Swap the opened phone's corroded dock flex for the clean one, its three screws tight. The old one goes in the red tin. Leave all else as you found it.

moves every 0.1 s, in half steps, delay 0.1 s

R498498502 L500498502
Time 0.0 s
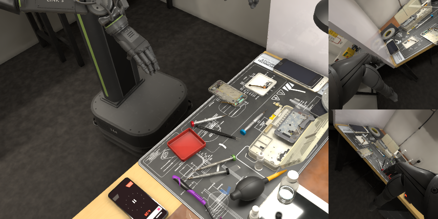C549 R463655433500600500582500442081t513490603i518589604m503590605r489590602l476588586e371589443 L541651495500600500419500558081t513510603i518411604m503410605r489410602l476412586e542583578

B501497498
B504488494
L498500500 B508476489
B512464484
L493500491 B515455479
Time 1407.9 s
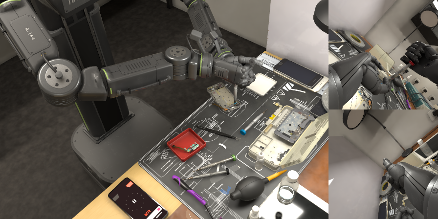C549 R540641413587504549548510413000t546584565i519539548m505538545r489535539l476540555e421627388 L529668416473500404404500527012t514479590i514443592m506464562r492466555l482467550e498652533

L488500463
L484500451
L485500453
L488498461
L491498471500500498500
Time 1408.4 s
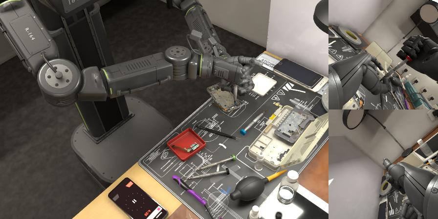C549 R540641413587504549548510413000t546584565i519539548m505538545r489535539l476540555e421627388 L526668407473500404404500527012t514479590i514443592m506464562r492466555l482467550e495656525

L494498483
hold
hold
hold
Lt501497500i500503500
Lt501495500i501505500
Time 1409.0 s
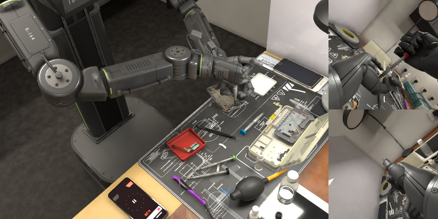C549 R540641413587504549548510413000t546584565i519539548m505538545r489535539l476540555e421627388 L526668405473500404404500527012t514479590i514443592m506464562r492466555l482467550e494656523

Li501505500
Li500505500
Li500505500
Lt500499500i501505500
Lt500498500i501506500
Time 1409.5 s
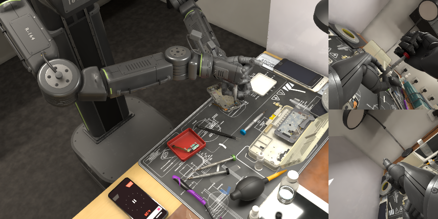C549 R540641413587504549548510413000t546584565i519539548m505538545r489535539l476540555e421627388 L526668405473500404404500527004t515473590i515450592m506464562r492466555l482467550e494656523

Lt500497500i501505500
Lt500496500
Lt500499499i500502498
Lt500496497i500504496m500500498r500500498l500499498
Li501505496m500500497l501500498
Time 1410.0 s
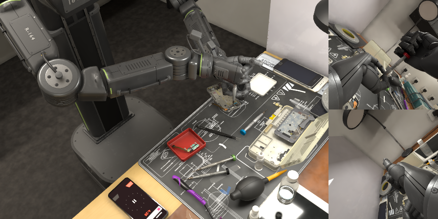C549 R540641413587504549548510413000t546584565i519539548m505538545r489535539l476540555e421627388 L526668405473500404404500527000t515472591i516454592m506464562r492466555l482467550e494656523

Lt501494497i501506497r500500497
Li501505498m500500497l501500498
Lm500500497r500500498
Lr500500498l500500498
Lm500500497r500500498l500500498
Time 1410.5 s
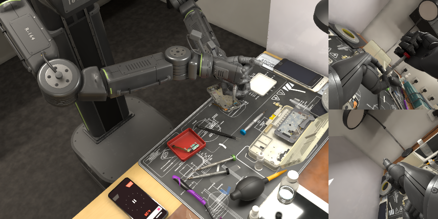C549 R540641413587504549548510413000t546584565i519539548m505538545r489535539l476540555e421627388 L526668405473500404404500527000t515472590i516455592m506464557r492466552l483467547e494656523

hold
Lt500495498m500500497r500500498l500500498
Ri500501500m500501500r500500501
Rt504499501i500500510m500500513r501499513l500500503
Rt506497501i500505521m500507526r501506529l500502507 Lm500499499r500499499l500499499
Rt507497501i500510524m500510528r500512532
Ri499509516m499512519r500513523l500503506
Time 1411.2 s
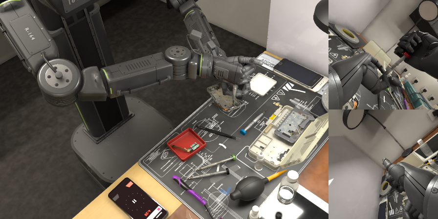C549 R540641413587504549548510413000t549583566i519539556m505537556r490533551l476540558e421627388 L526668405473500404404500527000t515472590i516455592m506463554r492466549l482467544e494656523

Ri499505507m500508510l500502503
Ri500503503 Lt501495498r499499499l500499499
Rt501500500m500502503
hold
Rm500501501
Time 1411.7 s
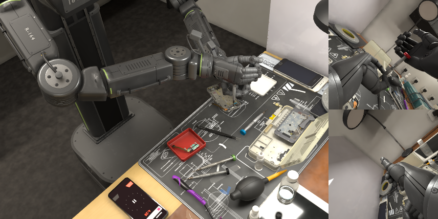C549 R540641413587504549548510413000t554581567i518548574m504549577r490546573l475543563e421627388 L526668405473500404404500527000t515472590i516455592m506463553r491465548l482465543e494656523

hold
hold
R494476497
R487454491
R459444477
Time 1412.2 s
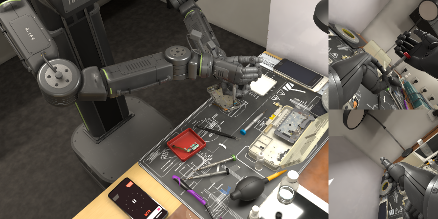C549 R539641413587504549548510413000t554581567i519549574m504550578r490546573l475543564e421626388 L526668405473500404404500527000t515472590i516455592m506463553r491465547l482465543e494656523

R431446464
R408460454
R396474452
R392486452
R390494452e389484464
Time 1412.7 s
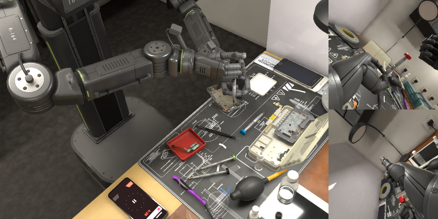C549 R526631405587504548548510413000t554581567i519549574m504550578r490546574l475543564e408620378 L526668405472500404404500528000t515472590i516455592m506463553r491465547l482465543e494656523

R388498454
R388500454
R386504457
R388504456
R387506459
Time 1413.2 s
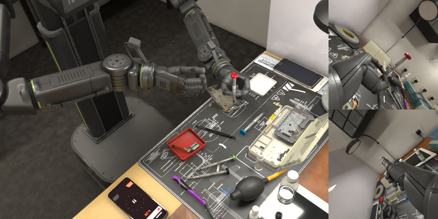C549 R502631395587504548548510413000t554581567i519549574m504550578r490546574l475543564e384616372 L526668405472500404404500528000t515472590i516455592m506463553r491465547l482465543e495656523

R389506458
R389506458
R388506456
R389508458
R393508460
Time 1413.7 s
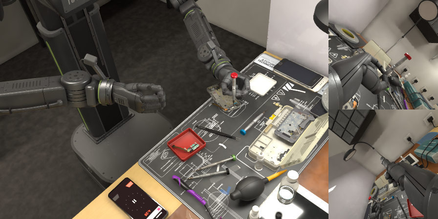C549 R479632385587504548548510413000t554581567i519549574m504550578r490546574l475543564e358613375 L526668405472500404404500528000t515472590i516455592m506463553r491465547l482465543e495656523

R406508467
R422506473
R443504480
R460502486
hold
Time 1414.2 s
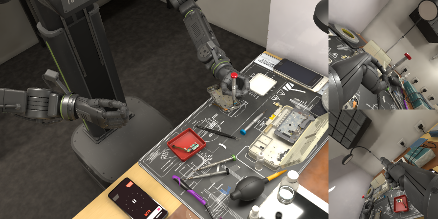C549 R460633378587504549548510413000t554581567i519549574m504550578r490546574l475543564e341606382 L526668405472500404404500528000t515472590i516455592m506463553r491465547l482465543e495656523

R490500499
hold
hold
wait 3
R500498504
hold
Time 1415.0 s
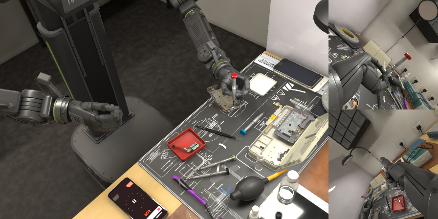C549 R457634377587504549548510413000t554581567i519549574m504550578r490546574l475543564e339604382 L526668405473500404404500527000t515472590i516455592m506463553r491465547l482465543e495656523

hold
hold
L498494502502506496500
L498490502505512491500
L496486500510522485500
L494482501514528480500
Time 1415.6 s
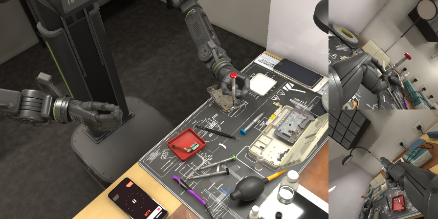C549 R457634377587504549548510413000t554581567i519549574m504550578r490546574l475543564e339604382 L525667405470502405405502530000t515472590i516455592m506463553r491465547l482465543e497655523

L494480501517530476500
L494482503517530474500
L494484503519530474500
L492484503519530474500
L492486501521530471500
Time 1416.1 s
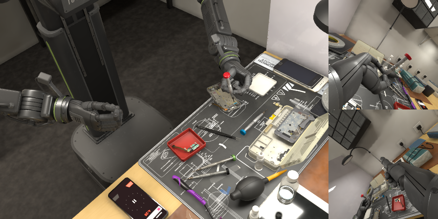C549 R457634377587504549548510413000t554581567i519549574m504550578r490546574l475543564e339604382 L523664405451521415415514552000t515472590i516455592m506463553r491465547l482465543e516639524

L492488501521530471500
L492488501521528469500
L492490501521528469500
L490492501521526469500
L490494501523526469500
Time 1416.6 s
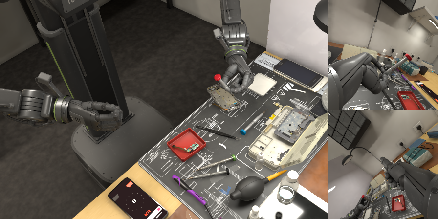C549 R457634377587504549548510413000t554581567i519549574m504550578r490546574l475543564e339604382 L522663405443542429430520569000t515472590i516455592m506463553r491465547l482465543e527625521

L490496501523524469500
L488498501522524467500
L488500499522522467500
L488502499522522467500
L486504500524520467500
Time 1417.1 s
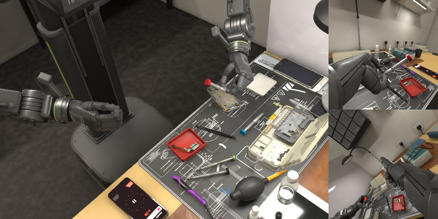C549 R457634377587504549548510413000t554581567i519549574m504550578r490546574l475543564e339604382 L520664405444565448448522583000t515472590i516455592m506463553r491465547l482465543e533608514

L486504500524520467500
L486508500524518465500
L488510499524516465500
L486512500524516465500
L484514500524516465500
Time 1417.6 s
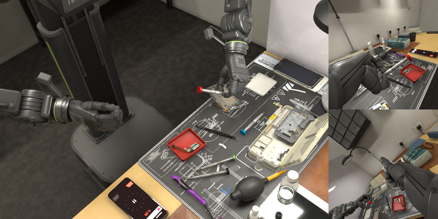C549 R457634377587504549548510413000t554581567i519549574m504550578r490546574l475543564e339604382 L518666405457584468466518592000t515472590i516455592m506463553r491465547l482465543e535595504

L484516498524514465500
L484518498524512465500
L486520500524512463500
L486522500524510465500
L486520500521508469500e480486450
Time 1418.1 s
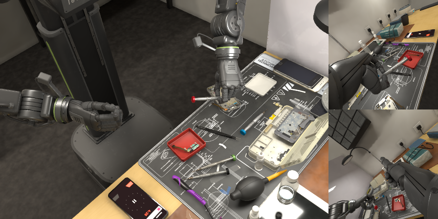C549 R457634377587504549548510413000t554581567i519549574m504550578r490546574l475543564e339604382 L515671405478597487479508597000t515472590i516455592m506463553r491465547l482465543e532586493

L488520501517506476500e486498465
L492530501510504485500e494528481
L496544502e497548492
L498554504e498556496
L500550504e498552500
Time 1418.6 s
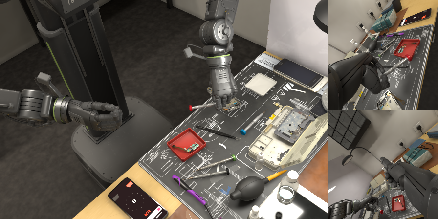C549 R457634377587504549548510413000t554581567i519549574m504550578r490546574l475543564e339604382 L514677405494600499483500599000t515472590i516455592m506463553r491465547l482465543e530588486

L500542502
L500532502
L498518502
hold
hold
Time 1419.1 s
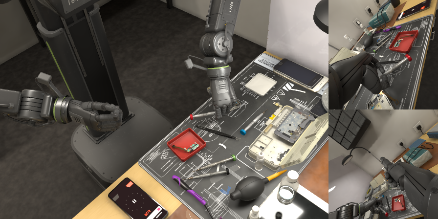C549 R457634377587504549548510413000t554581567i519549574m504550578r490546574l475543564e339604382 L514686405494600499483500599000t515472590i516455592m506463553r491465547l482465543e530597486

hold
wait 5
L502500504
hold
hold
hold
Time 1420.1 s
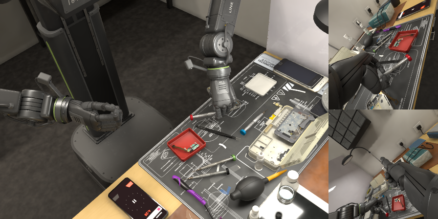C549 R457634377587504549548510413000t554581567i519549574m504550578r490546574l475543564e339604382 L514686405494600499483500599000t515472590i516455592m506463553r491465547l482465543e530597486

L500510504
L500520504
L500524502
L500522502
L498518502
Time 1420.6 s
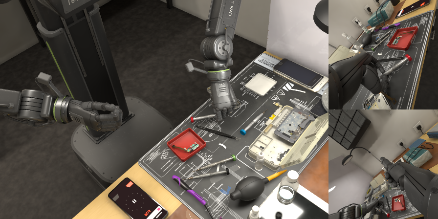C549 R457634377587504549548510413000t554581567i519549574m504550578r490546574l475543564e339604382 L514689405494600499483500599000t515472590i516455592m506463553r491465547l482465543e529599486

L500512502
L500506502
hold
hold
hold
